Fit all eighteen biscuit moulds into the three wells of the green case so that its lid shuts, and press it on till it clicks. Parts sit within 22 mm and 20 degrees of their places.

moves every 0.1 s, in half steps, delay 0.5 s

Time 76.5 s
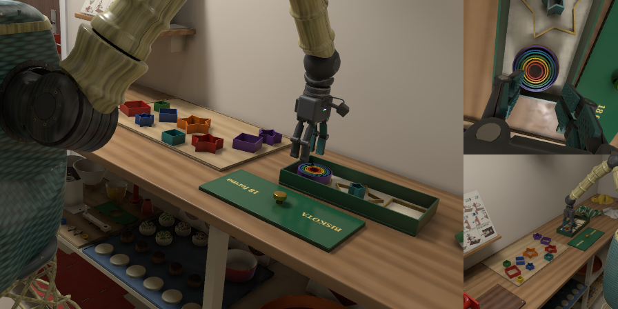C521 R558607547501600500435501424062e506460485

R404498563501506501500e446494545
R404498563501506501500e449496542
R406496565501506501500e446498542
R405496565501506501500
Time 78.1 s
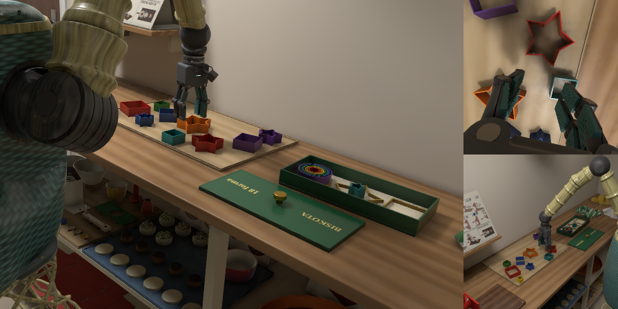C521 R477606602501600500423500437062e453457527

R436512544500504500500e513520527
R457514531501504501500e518518522
R478510515e514510511
hold
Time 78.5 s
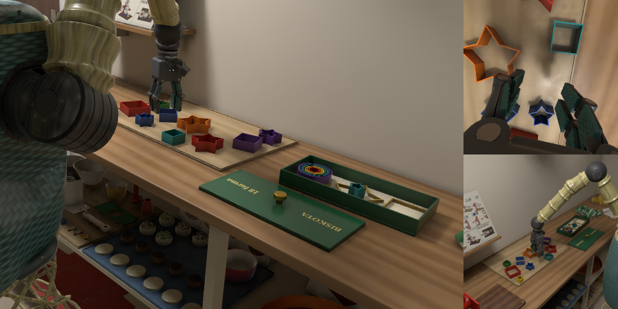C521 R456607616500600500420500440062e440462535

hold
hold
R501532501
R500562503e516530535
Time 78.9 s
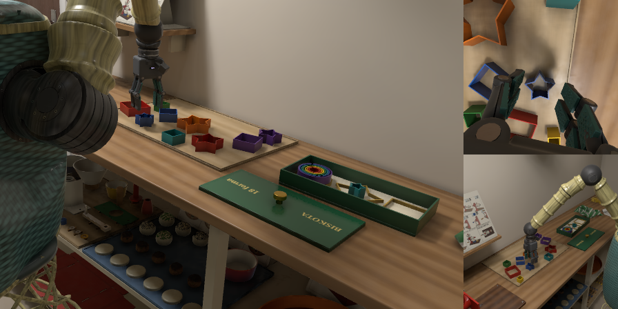C521 R441610626501600500418500443062e440467541

R500558503e525530532
R501532501e523516516
hold
R499502499
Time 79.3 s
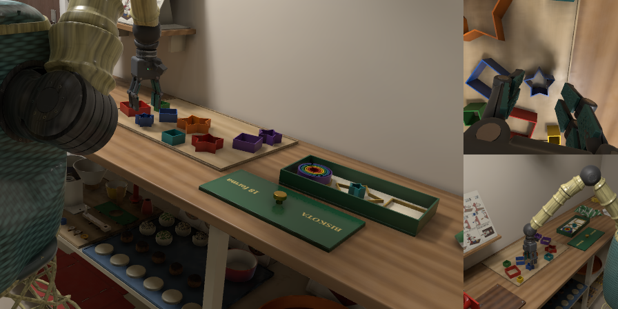C521 R441610626500600500418500443062e441467541

hold
R500502500500500500482
hold
hold
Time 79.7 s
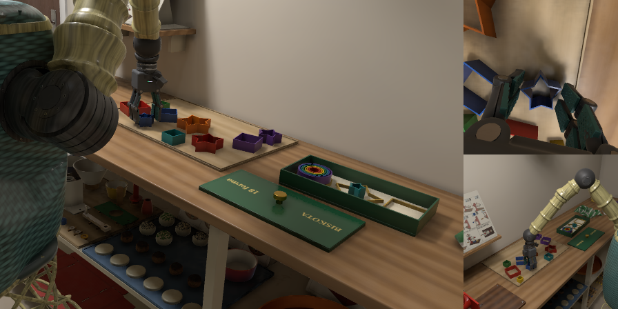C521 R441621626500600500418500443062e445472547

hold
R500500500500500500493
hold
R500500500
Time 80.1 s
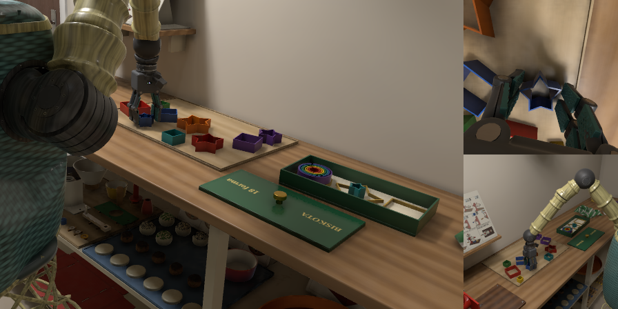C521 R441621626500600500418500443058e445472547

hold
hold
R500482500
R500464500
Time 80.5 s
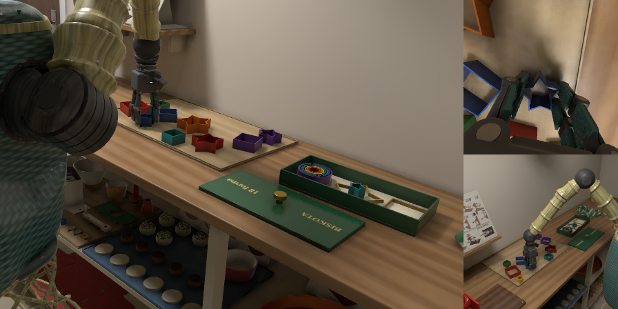C521 R441621626500600500418500443047e445472547

R500448500
R503442497
R517450488e516474466
R535466475500498500500e532478467
R560482460500494500500e546478466
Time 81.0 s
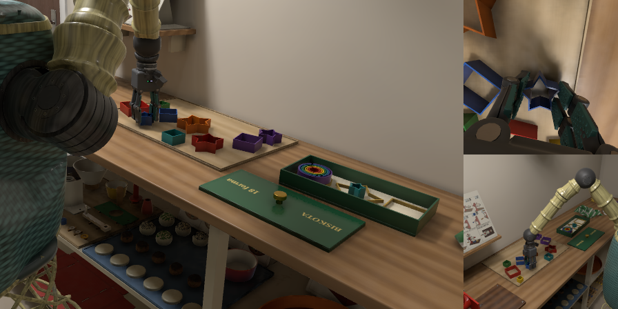C521 R441619626500600501418500443047e445472547

R578490450500494500500e556478462
R585492443499494501500e560480457
R588494440499494499500e557482455
R589492441499496499500
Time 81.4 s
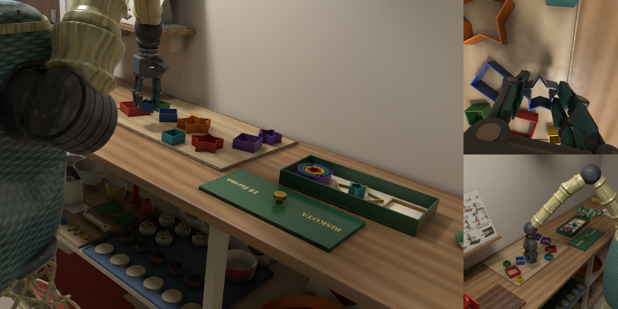C521 R445608624500600501418501443047e448465538

R589494441499496499500
R588496440499494499500
R588496440499494499500e558490450
R590494440499494499500e564492447
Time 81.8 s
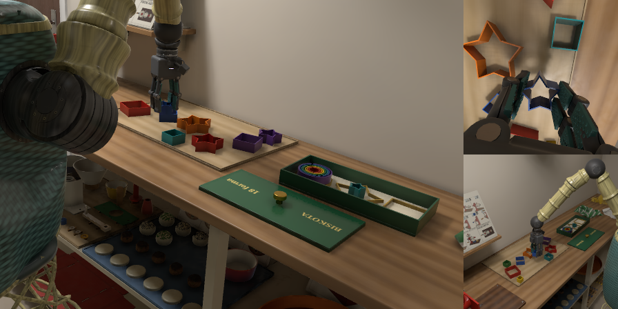C521 R462606612500600501421500439047e461460529

R590496440500494500500e559494449
R589498441500496500500e554496449
R589498441499496499500e551498449
R588498440499494499500e550500448
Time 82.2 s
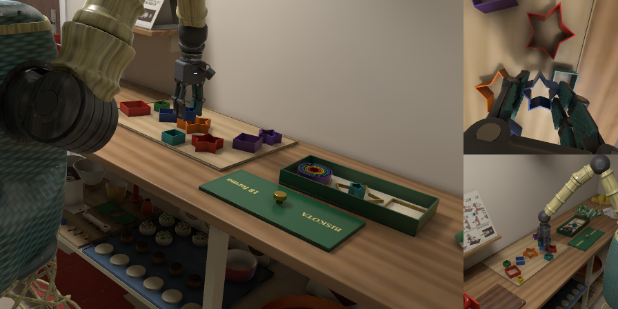C521 R481605599500600501423500436047e473457518

R589500441499494499500e550502448
R589500441500494497500e548504446
R589498441500496497500e548506444
R589498441499496499500
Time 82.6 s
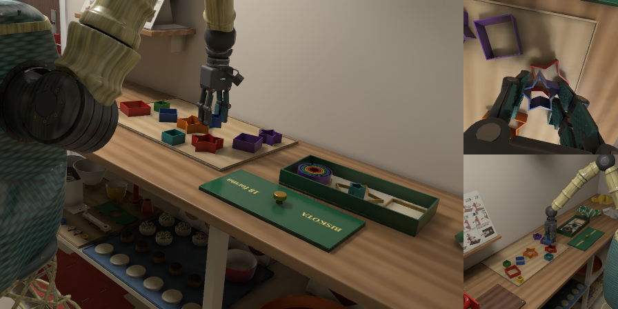C521 R498604588499600501425500433047e483457510

R589500441499494499500
R590500440499494499500e544512442
R589498441499496499500e545516441
R589500441499496499500e542516444
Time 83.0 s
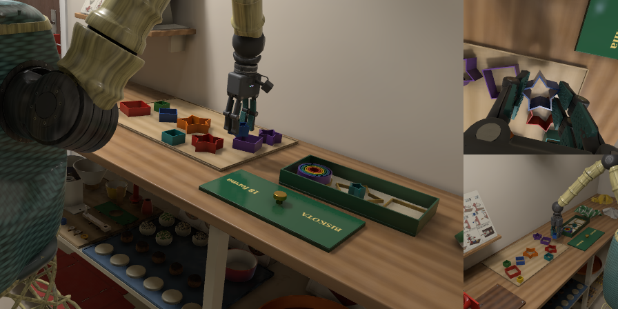C521 R520604573500600501429500430047e498458494

R589502441499494499500e540518444
R588502443500494497500e538520445
R589502441500494497500
R590502440
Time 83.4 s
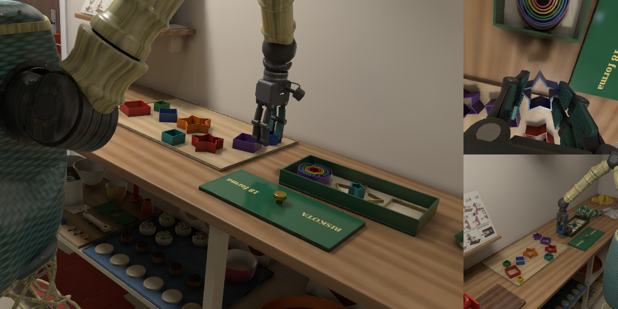C521 R539604560499600500432500427047e509461481

R589504441500496500500e537528450
R588506443499494499500e538532448
R589508441499494499500e537532452
R582508446499494499500e531530458
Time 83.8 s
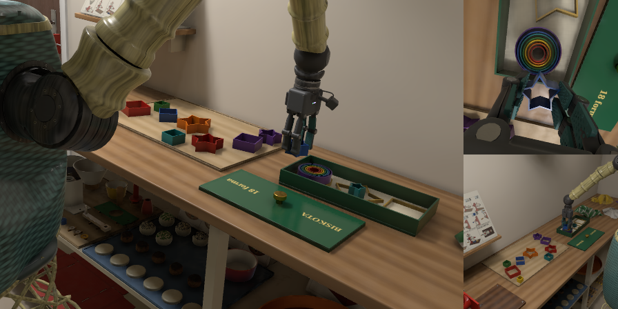C521 R556605549500600501435500424047e516465471

R571506454e527528465
R551510466499496499500e519522480
R533512479
R515510490
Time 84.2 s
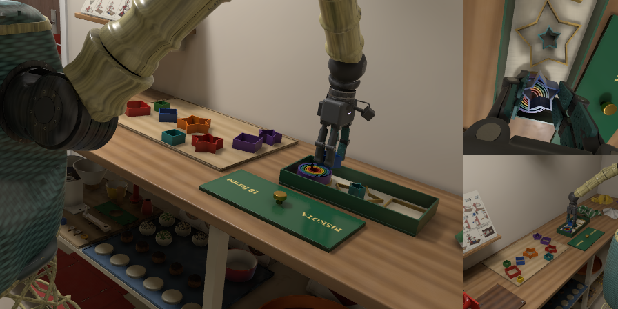C521 R575606536500600501438500422047e524471459

hold
hold
hold
hold
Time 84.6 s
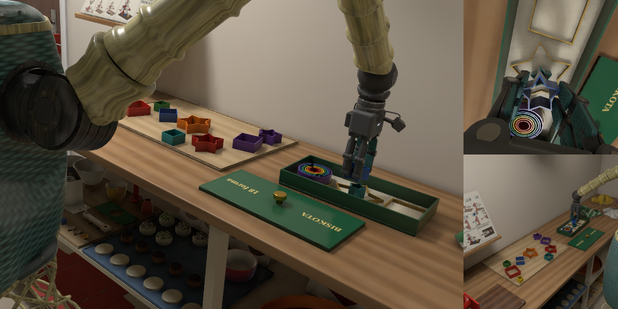C521 R590609526499600500440500420047e531478451

hold
R497498500
hold
hold
